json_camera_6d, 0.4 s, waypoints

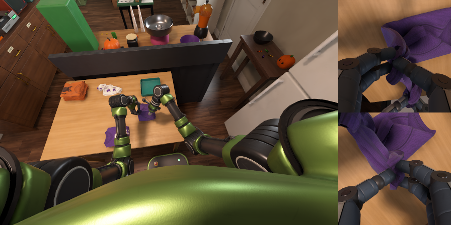R -130 -19 843, -26 20 94, 39 -87 29, 0, tips 0 -7 141, 12 8 144, -12 6 144. L -228 -9 839, 13 50 86, 27 -85 45, 0, tips 0 6 141, 12 -7 144, -12 -8 144. Base. Camera 882, 0 -44 -90
{"right": {"position": [-0.130, -0.019, 0.843], "rotation": [-0.884, -0.442, -0.152, 0.387, -0.875, 0.291], "gripper": 0.000, "thumb": [0.000, -0.007, 0.141], "index": [0.012, 0.008, 0.144], "middle": [-0.012, 0.006, 0.144]}, "left": {"position": [-0.228, -0.009, 0.839], "rotation": [-0.955, -0.173, 0.241, 0.268, -0.851, 0.452], "gripper": 0.000, "thumb": [0.000, 0.006, 0.141], "index": [0.012, -0.007, 0.144], "middle": [-0.012, -0.008, 0.144]}, "base": [0.000, 0.000, 0.000]}

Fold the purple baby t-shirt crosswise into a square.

{"right": {"position": [-0.138, -0.052, 0.888], "rotation": [-0.889, -0.437, -0.134, 0.377, -0.867, 0.326], "gripper": 0.000, "thumb": [0.000, 0.013, 0.130], "index": [0.012, -0.010, 0.135], "middle": [-0.012, -0.010, 0.136]}, "left": {"position": [-0.236, -0.042, 0.882], "rotation": [-0.960, -0.131, 0.246, 0.242, -0.830, 0.502], "gripper": 0.000, "thumb": [0.000, -0.013, 0.130], "index": [0.012, 0.010, 0.136], "middle": [-0.012, 0.010, 0.135]}, "base": [0.000, 0.000, 0.000]}
